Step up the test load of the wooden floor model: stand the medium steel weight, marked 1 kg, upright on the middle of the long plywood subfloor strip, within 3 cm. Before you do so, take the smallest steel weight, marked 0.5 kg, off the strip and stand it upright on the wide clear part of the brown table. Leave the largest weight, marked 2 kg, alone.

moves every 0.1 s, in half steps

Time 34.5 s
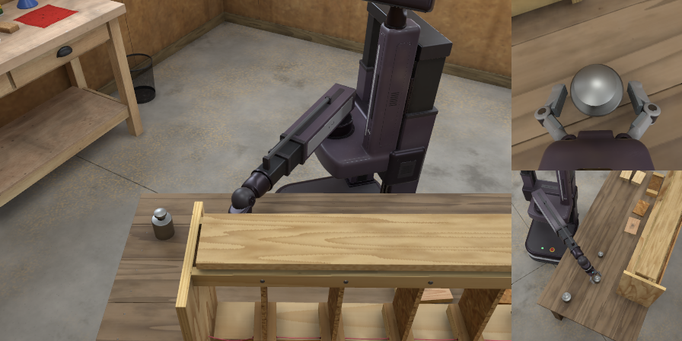C540 R469777471473562427406499534070e497747528

hold
hold
R500500500500500500460
R500500500500500500460
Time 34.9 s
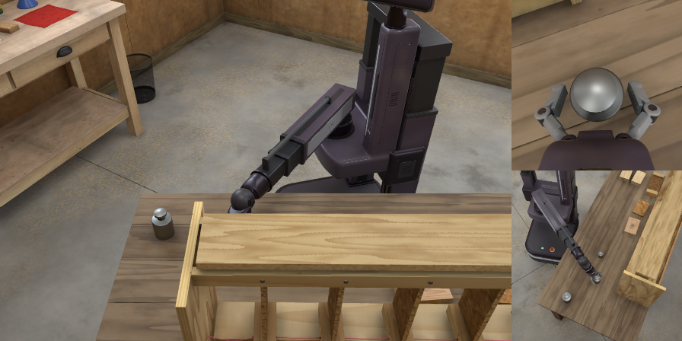C540 R469778471473563427406500534069e496747527

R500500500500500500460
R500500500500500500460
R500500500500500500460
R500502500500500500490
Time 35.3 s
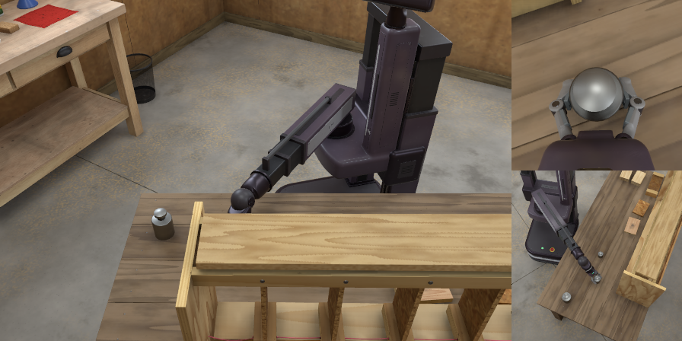C540 R469778471473563427406500534050e496747527

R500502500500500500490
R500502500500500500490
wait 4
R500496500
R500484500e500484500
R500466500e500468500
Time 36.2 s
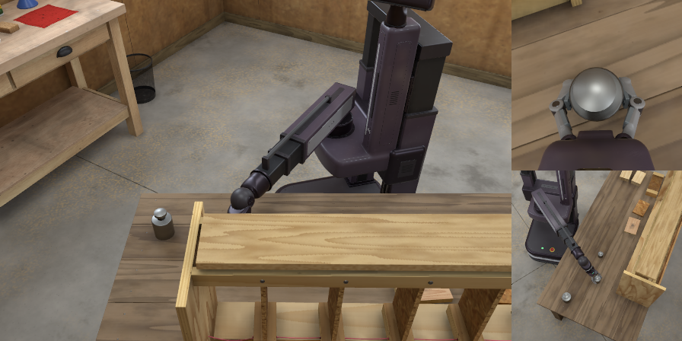C540 R469776470473563427406500534050e496746527

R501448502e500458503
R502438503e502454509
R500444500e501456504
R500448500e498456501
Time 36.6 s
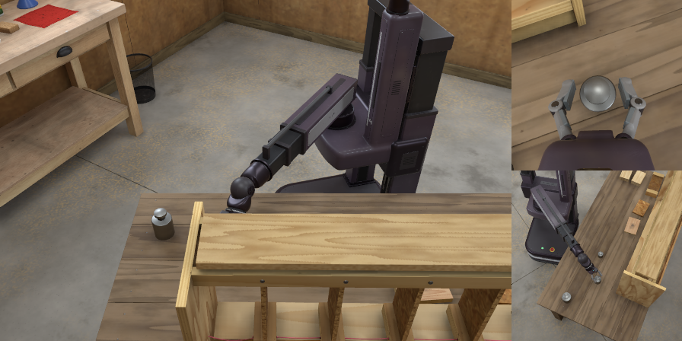C540 R469765471473561426406500534052e497736528

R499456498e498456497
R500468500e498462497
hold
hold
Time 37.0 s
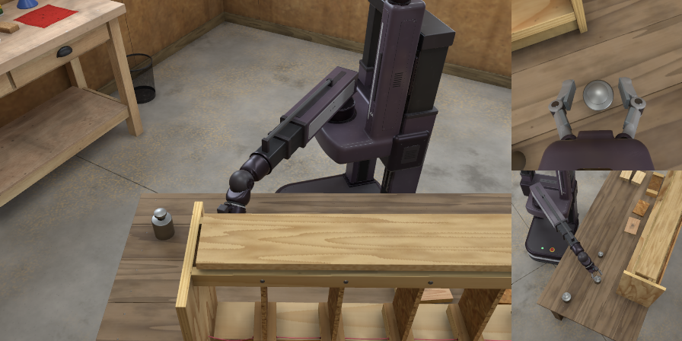C540 R469759471473563427406500534051e496728527

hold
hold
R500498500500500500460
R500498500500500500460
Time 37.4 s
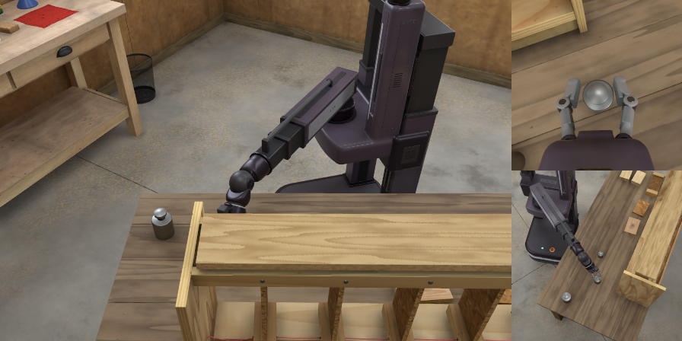C540 R469759471473563427406500534037e496729527

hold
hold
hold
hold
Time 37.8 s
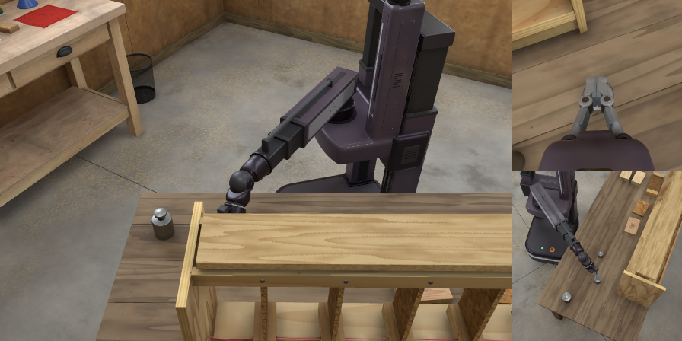C540 R469759471473563427406500534000e496729527

R506496508497500500540
R514492517496498501540
R523490525494498502540
R526488530492496503540
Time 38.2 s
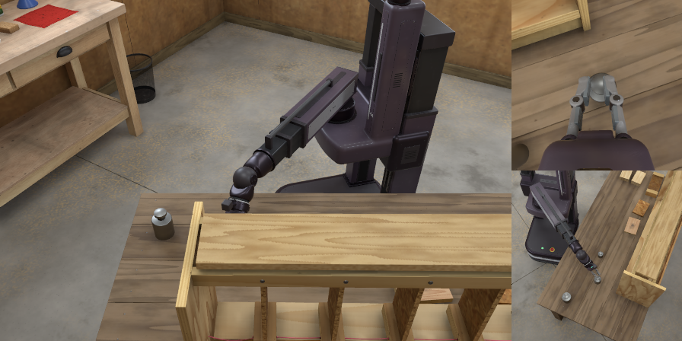C540 R472758474473560424406500533022e499729531

R523490525494498502540
R514492517496498501540
R505496506497500500528
R501498502500500500500
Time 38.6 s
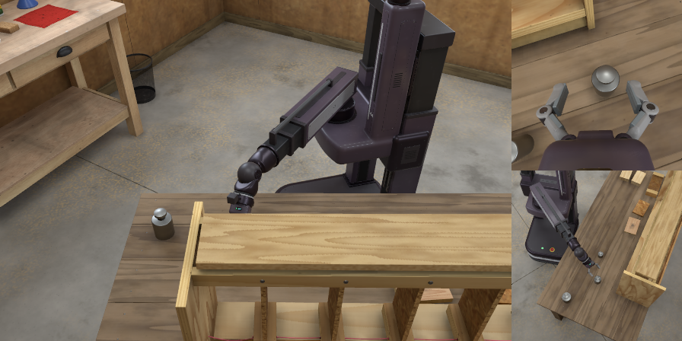C540 R475757478474557422405500532070e502729537

hold
hold
R499500498
R499508498e499508498
R500524500e500524500
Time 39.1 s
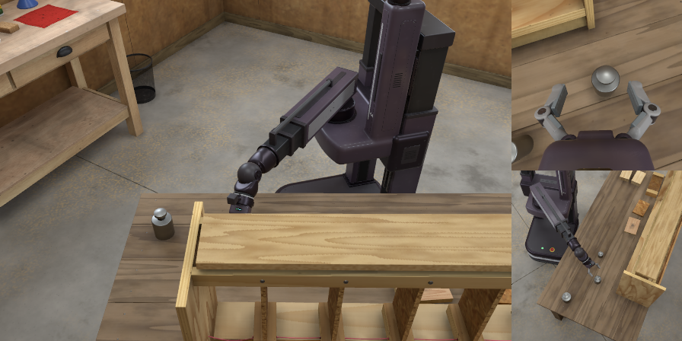C540 R475757477474557423405500532070e502729536

R500542500e500538500
R500554500e499546498
R500558500e498546497
R500556500e499544498
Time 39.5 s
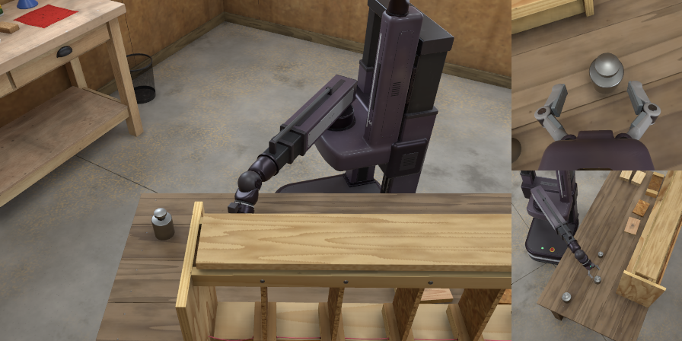C540 R475767477474559423405500532070e502738536

R500550500e500544500
R500538500e501544504
R500522500e501526504
hold
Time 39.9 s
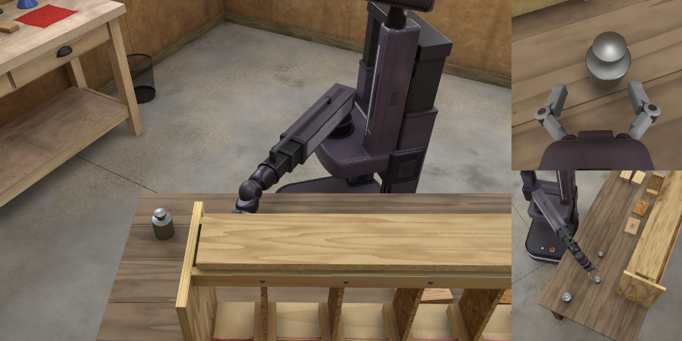C540 R475775477474558423405500532070e502747536

hold
hold
hold
R492502496502500499500
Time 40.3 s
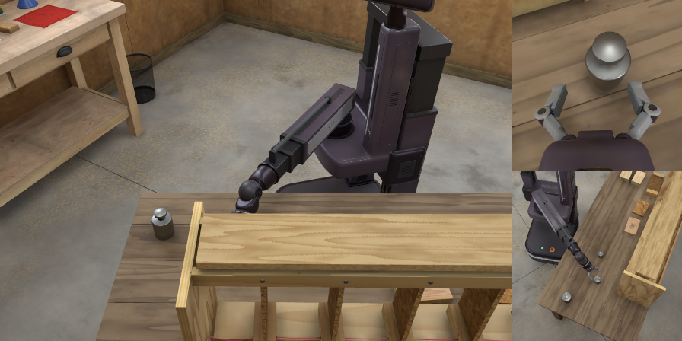C540 R475775477474558423405500532070e502747536

R484504490504502499500
R477508480506502498500
R475510474506502498500
R478508472506502498500
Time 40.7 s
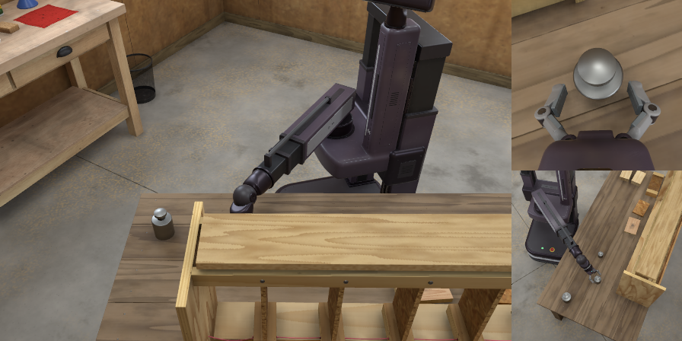C540 R470777473474561425406500533070e498747531

R487506474504502499500
R494504482
R497502490502500499500
R498502494
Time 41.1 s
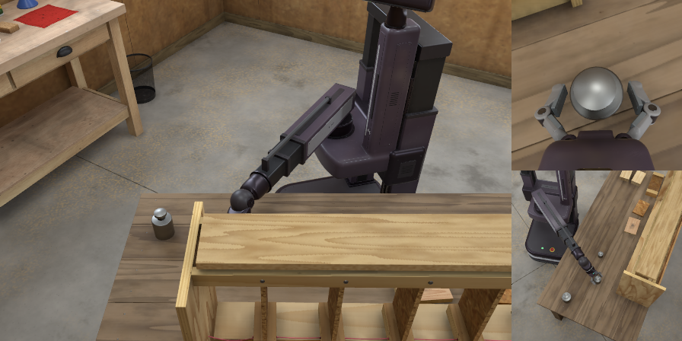C540 R469777469474563427406500534070e496747526

hold
R500500500
R501500502500500500460
R500500500500500500460
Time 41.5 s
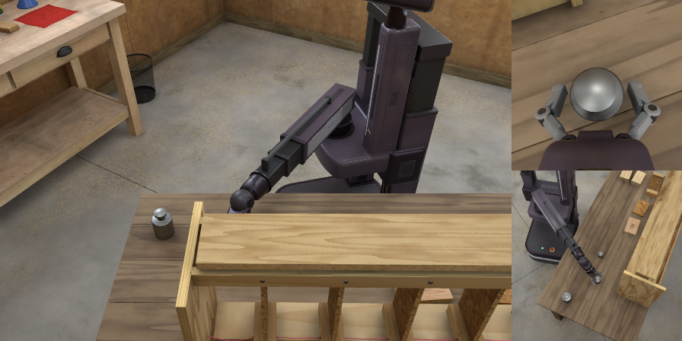C540 R469778469474563427406500534069e496747526

R500500500500500500460
R500500500500500500460
R500500500500500500460
R499500498500500500490
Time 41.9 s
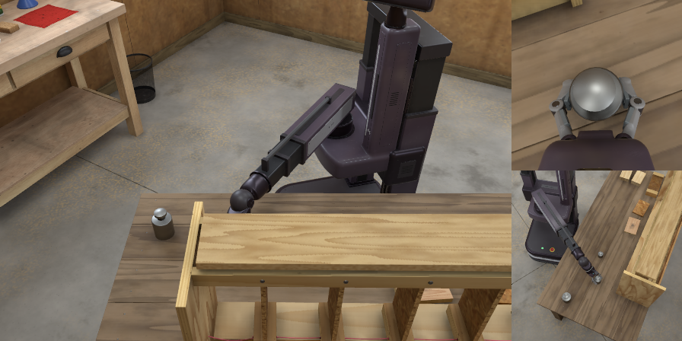C540 R469777469474563427406500534050e496747526

R499500498500500500490
R499500498500500500490
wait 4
R499496498
R499484498e500482500
R500464500e500468500
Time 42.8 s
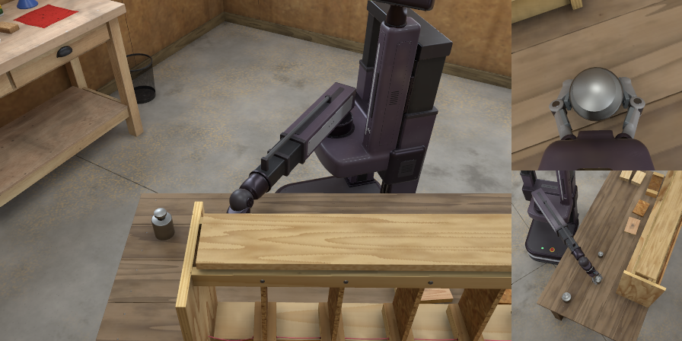C540 R468776469474563427406500534050e496746526

R502448503e502456503
R501438504e505454509
R501438504e503456508
R502440503e502456506
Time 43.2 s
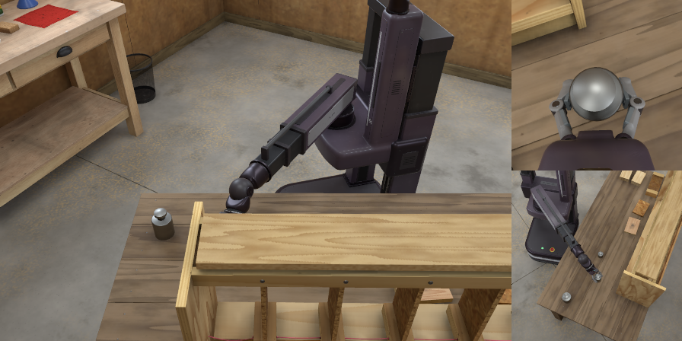C540 R468764469473561425406500534050e496736527

R501450502e500456500
R501464502e499462496
Re498482494
hold
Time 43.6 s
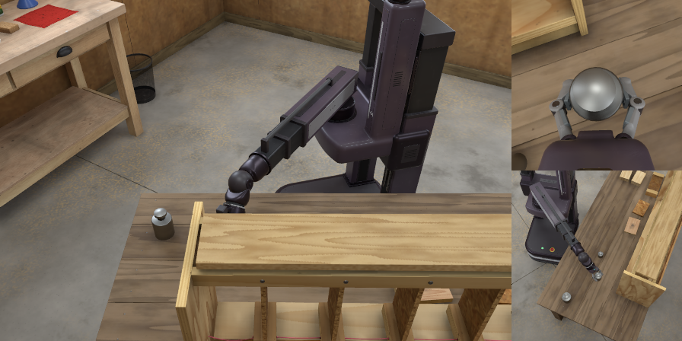C540 R469759469474563427406500534050e496728526

hold
hold
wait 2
R500494503
R500486503
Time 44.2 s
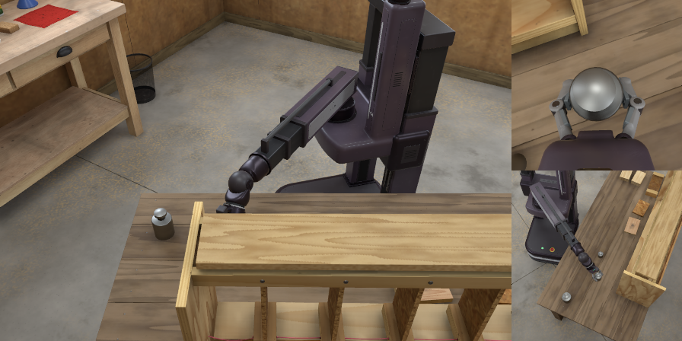C540 R468759469474563427406500534050e496728526

R501480502
R501474502e501480502
R501468502e501472502
R500460503e501464502
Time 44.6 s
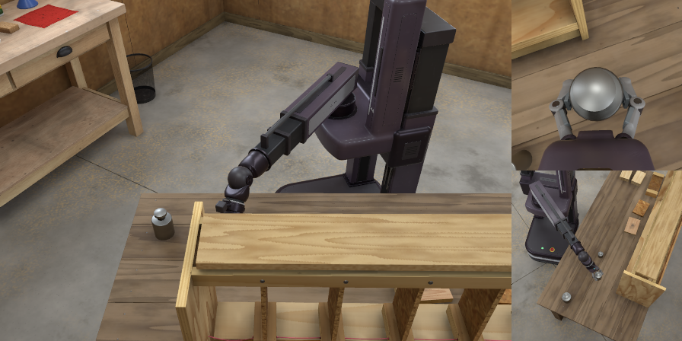C540 R468753469474563427406500534050e496723526

R501454502e501458502
R501448502e502456503
R501444502e502456506
R500438503e503456508
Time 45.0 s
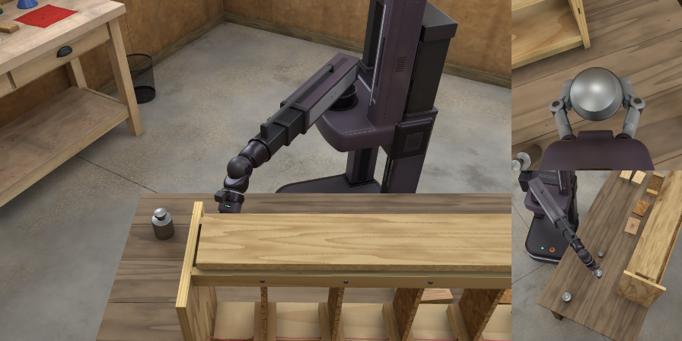C540 R468743469473562426406500534050e496713526

R500440503e502456506
R502442503e502456503
R501446502e501456502
R501444502e501456502
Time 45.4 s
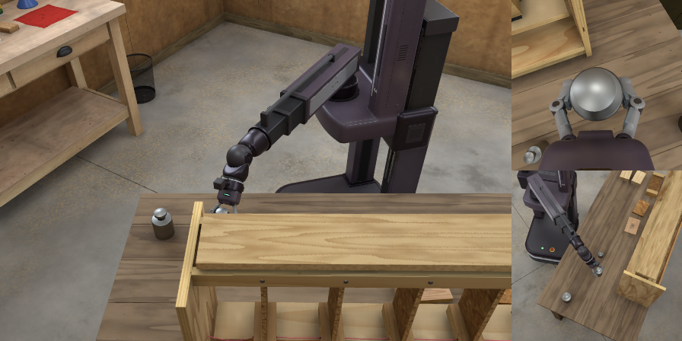C540 R468733469473561425406500534050e496703527

R500444503e501456502
R500444503e501456502
R501444502e501456502
R501444502e501456502
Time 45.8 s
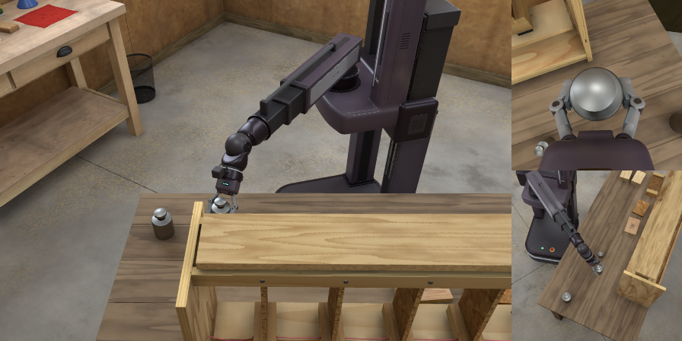C540 R468723469473561425406500534050e496693527

R502444503e501456502
R501444504e502456503
R501446502e501456502
R501446502e500456500
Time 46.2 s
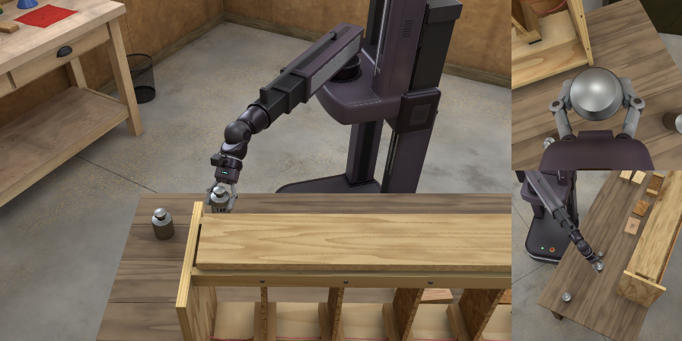C540 R468713469473561425406500534050e496683527

R501444502e501456502
R500444503e500456503
R500444503e500456503
R501444502e501456502
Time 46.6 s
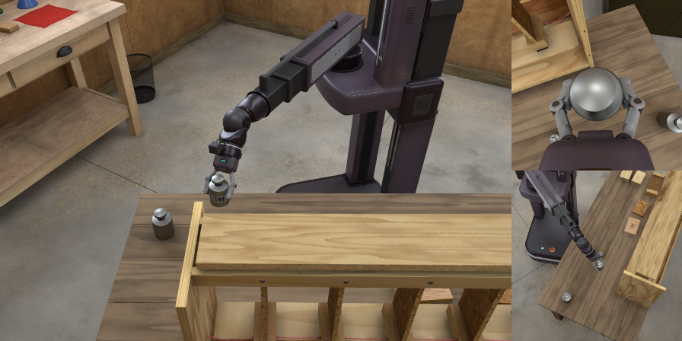C540 R468703469473561425406500534050e496673527

R502446503e501456502
R502444503e502456503
R500442503e501456502
R501444502e501456502
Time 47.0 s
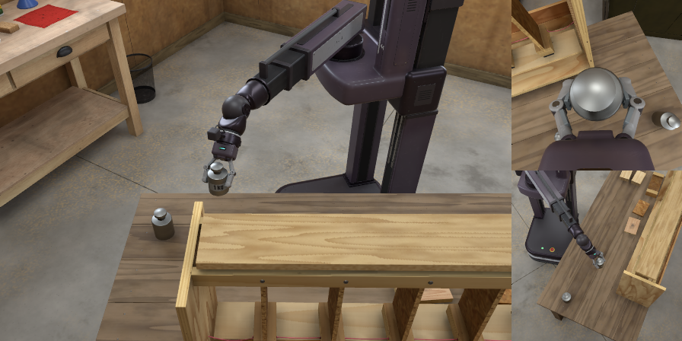C540 R468693469473561425406500534050e496663527

R501446502e500456500
R501446502e501456502
R500444503e501456502
R501444504e501456502
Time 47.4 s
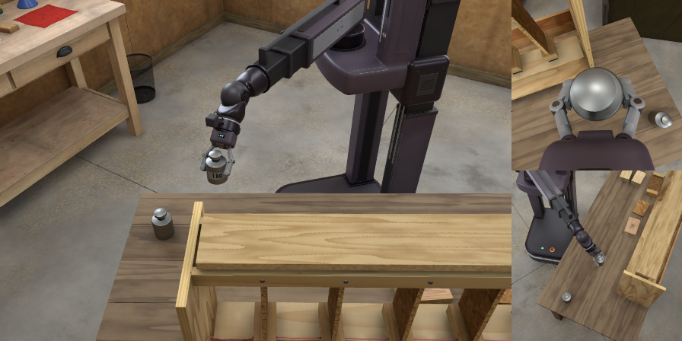C540 R468683469473561425406500534050e496653527

R502446503e501456502
R501446502e501456502
R501444502e501456502
R500444503e501456502
